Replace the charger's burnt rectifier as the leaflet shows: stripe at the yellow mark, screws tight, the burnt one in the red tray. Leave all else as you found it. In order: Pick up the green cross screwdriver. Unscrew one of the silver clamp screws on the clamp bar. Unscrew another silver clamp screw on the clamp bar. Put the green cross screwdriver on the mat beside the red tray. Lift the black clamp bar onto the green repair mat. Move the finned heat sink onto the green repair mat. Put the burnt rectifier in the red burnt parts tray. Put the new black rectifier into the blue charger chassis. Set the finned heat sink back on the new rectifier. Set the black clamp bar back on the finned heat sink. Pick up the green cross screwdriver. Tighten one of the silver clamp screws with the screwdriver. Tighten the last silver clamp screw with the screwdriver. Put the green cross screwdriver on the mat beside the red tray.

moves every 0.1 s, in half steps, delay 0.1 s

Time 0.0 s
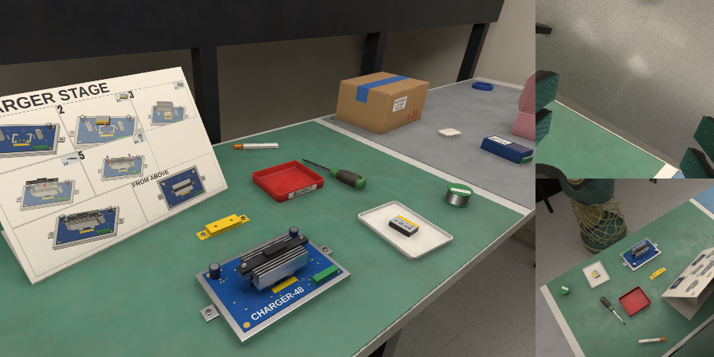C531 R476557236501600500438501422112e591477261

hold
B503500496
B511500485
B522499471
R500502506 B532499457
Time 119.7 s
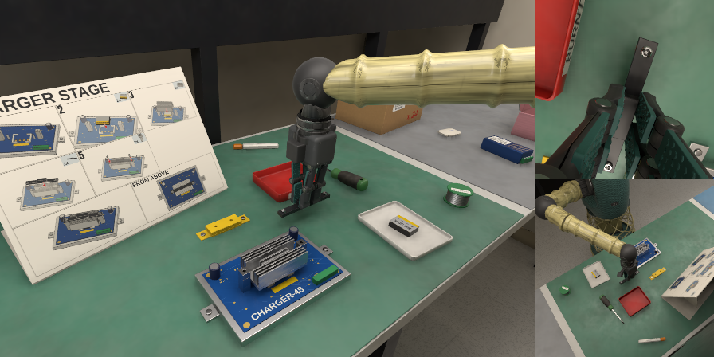C531 R525597396500600500558500419013e628521336

R498526498
R498512498
hold
hold
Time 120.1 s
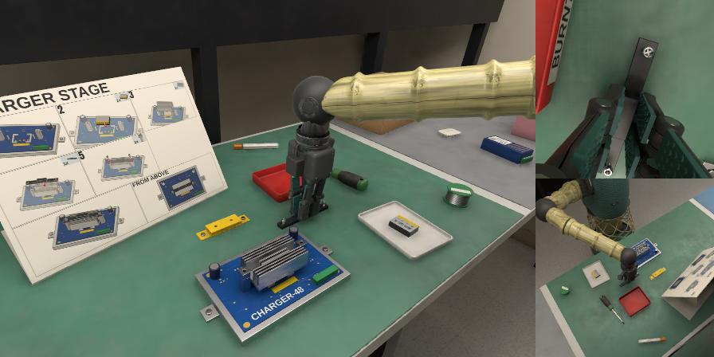C531 R525603396500600500558500419013e628524337

hold
R500502500500500500540
R500502500500500500540
R498500500500500500540
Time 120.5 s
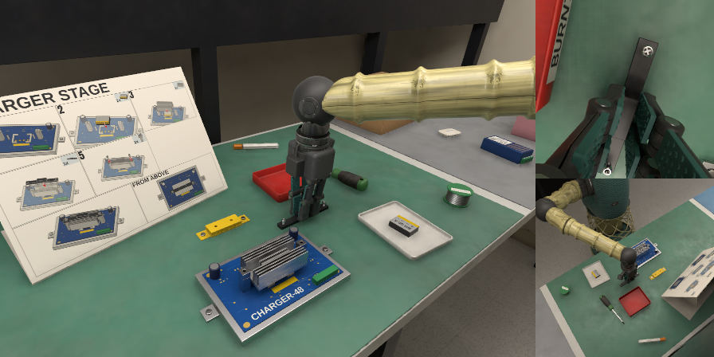C531 R525603396500600500558500419028e628524337

R498498500500500500527
hold
hold
R500498500
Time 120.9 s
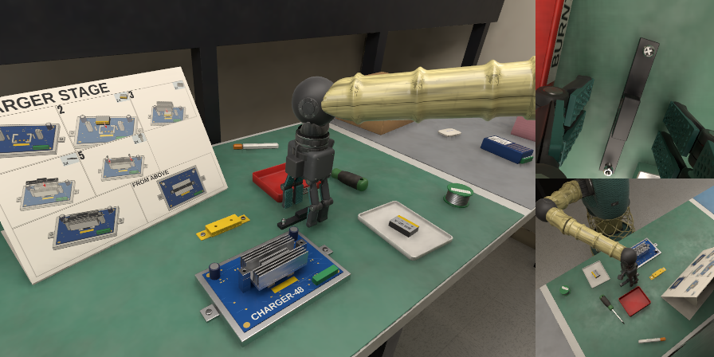C531 R525603396500600500558500419066e628524337

R500494500
R500484498
R500468498
R497452492
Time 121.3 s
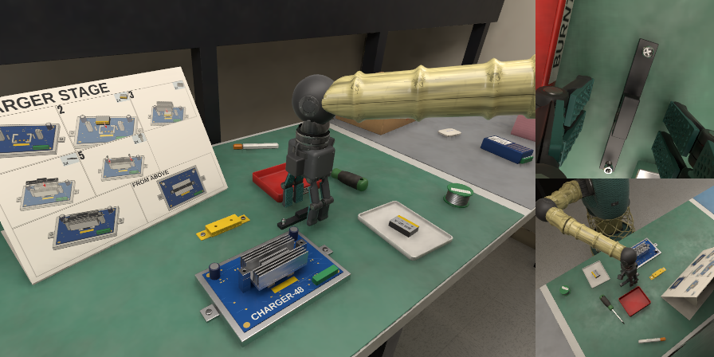C531 R525601396500600500558500419066e628522337

R491444481
R483450459e501476486
R472462432e501474484
R466474410e497468480
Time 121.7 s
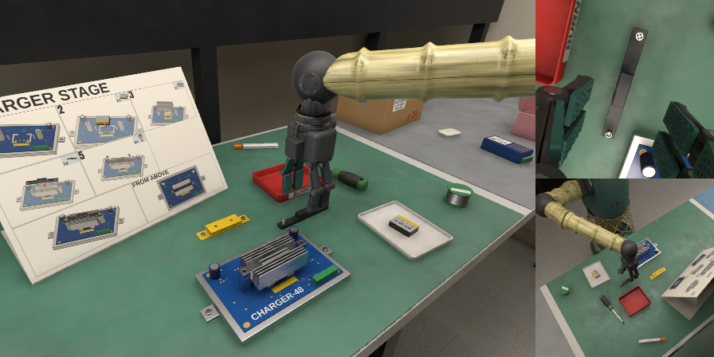C531 R522590389500600500558500419066e628516333

R459476395e491464477
R457480391e487466479
R457484393e483466479
R462494403e481472483
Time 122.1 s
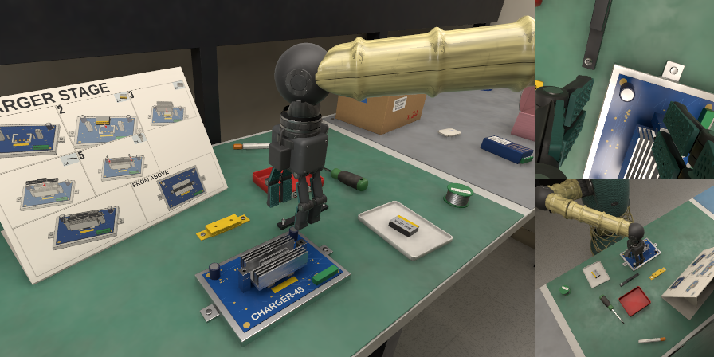C531 R514585367500600501558501419066e626508328

R467506420e483482489
R478524444
R490542473
R497544492
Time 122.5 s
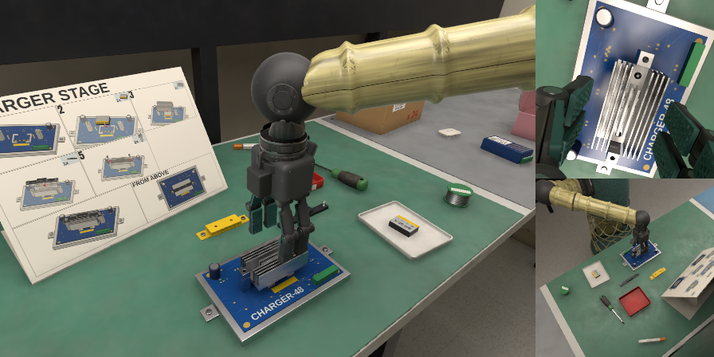C531 R508587352500600501558501419066e623506326

R498536498
R498522498
R500510500
hold
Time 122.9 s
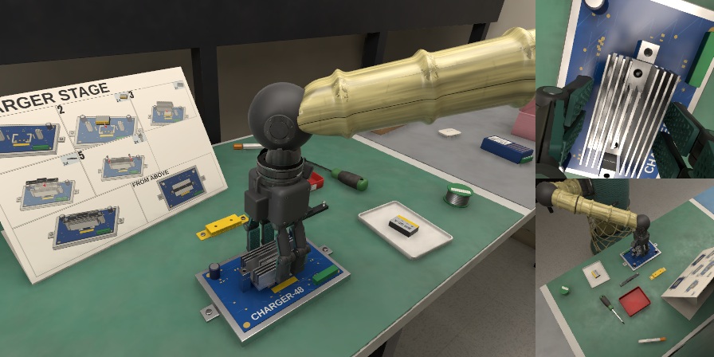C531 R507595351500600500558500419066e622508328

R500500500
hold
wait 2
R500500500500500500460
R500500500500500500460
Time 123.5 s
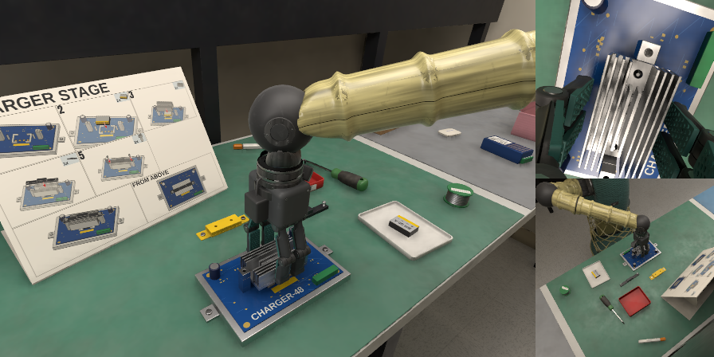C531 R508595351500600500558500419066e622508328

R500500500500500500460
R500500500500500500490
R500498500500500500490
R500494500500500500490
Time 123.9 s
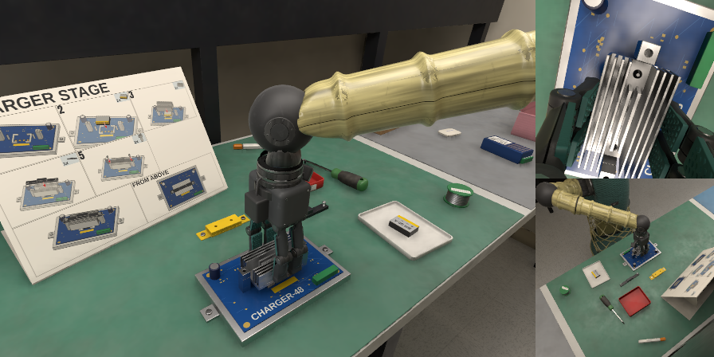C531 R508595351500600500558500419054e622508328

R500482500e504500498
R498466498e504494494
R498450498e505486490
R498436498e503480486
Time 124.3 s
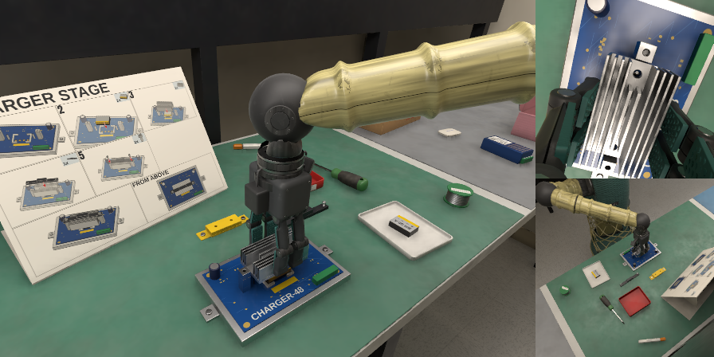C531 R507589351500600500558500419054e623506327

R490438495e495480486
R475450490
R447470482
R420494473
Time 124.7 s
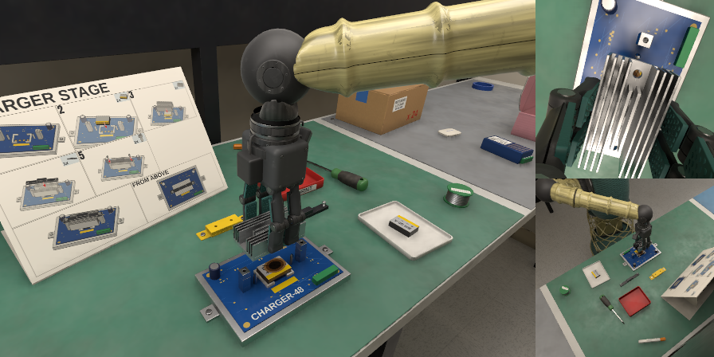C531 R502578349500600500558500419054e618502324

R400512465e406504498
R392520465e398510499
R390520465e396512495
R390520463e396514491
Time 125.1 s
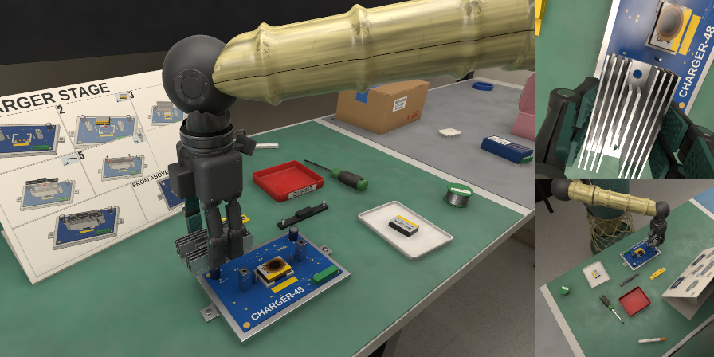C531 R482581343501600500558499419054e601503324

R396524463e401518487
R406528468e411520488
R427536475e430522493
R455548485e454524501
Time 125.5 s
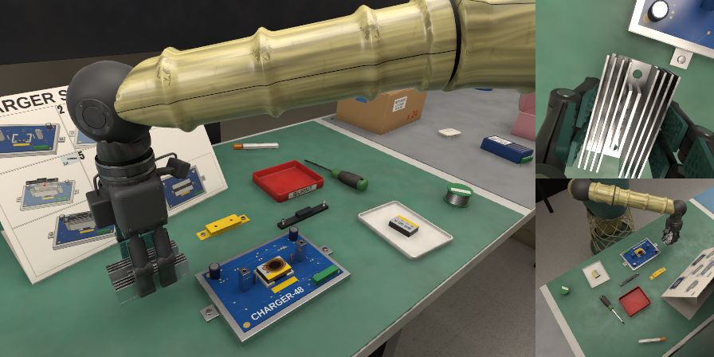C531 R460587336501600500558500419054e579507321

R478558493
R494556498
R500546500
R500532500
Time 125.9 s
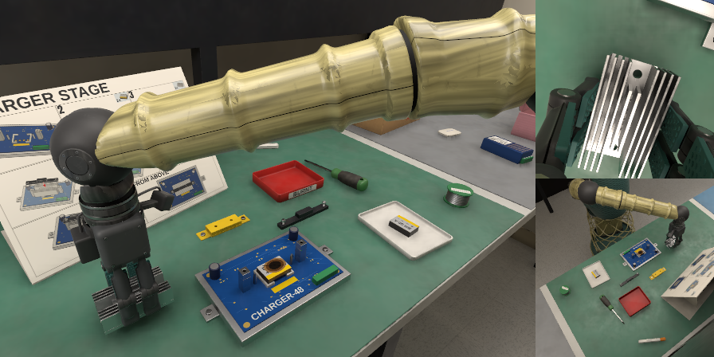C531 R456599334500600500558500419054e572512322

R500518500
hold
R502502500
R500502500
hold
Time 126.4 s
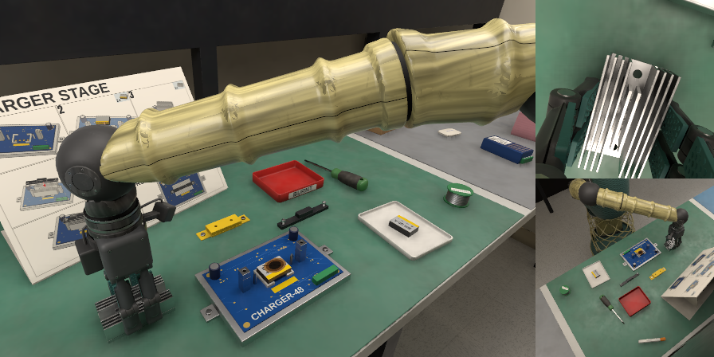C531 R456603334500600500558500419054e571513323

hold
R500502500500500500512
hold
hold
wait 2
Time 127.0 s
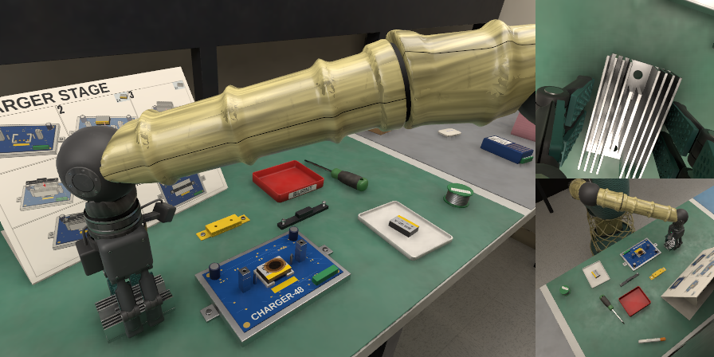C531 R456603334500600500558500419066e571513323

R500496500
R500482500
R502464498e508492499
R510454501
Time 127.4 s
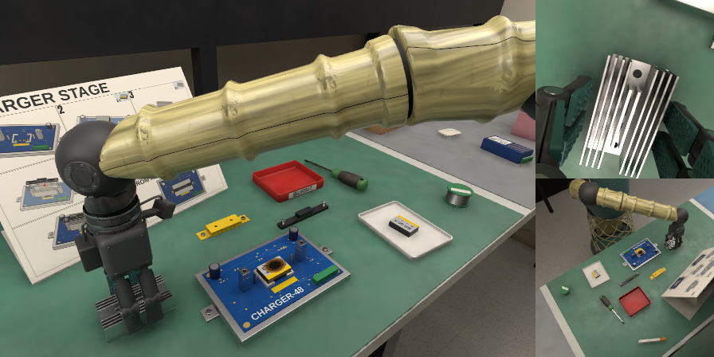C531 R456601334500600500558500419066e571513322

R524450508
R549456517
R580470527e577480511
R602482535e599484519
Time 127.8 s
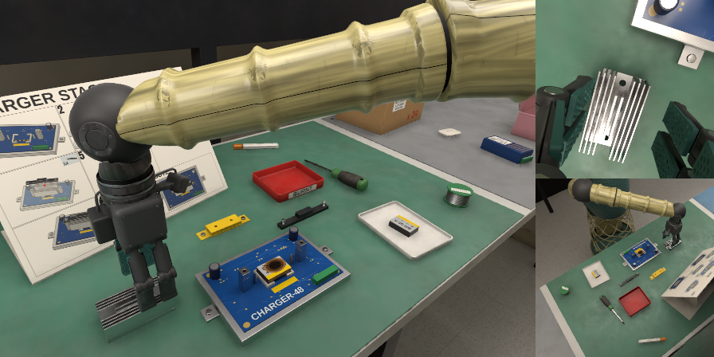C531 R467590338500600500558500419066e584507323

R612490537e607488519
R614492538e609490513
R616492538e610496509
R610500537e600500507
